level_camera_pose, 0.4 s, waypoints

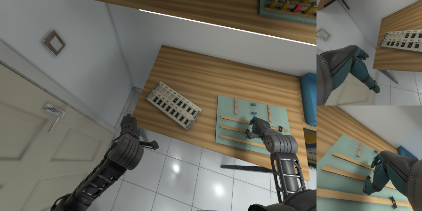R 494 699 164, 0 100 1, 45 -1 89, 27, tips 16 18 107, 16 76 108, 7 43 74, -10 40 66. L -101 577 129, 0 100 0, 27 0 -96, 96, tips 15 12 123, 21 -106 124, 4 -106 125, -13 -107 122. Base. Head -15 66. Camera 756, 0 92 40, 100 0 0
R624675291500600501545499589027t500500500i500500500m500500500r500500500 L475644282500600500527500404096t500500500i500500500m500500500r500500500 B500500500 E500500

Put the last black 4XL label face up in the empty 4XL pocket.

R628680289500600501555499583027
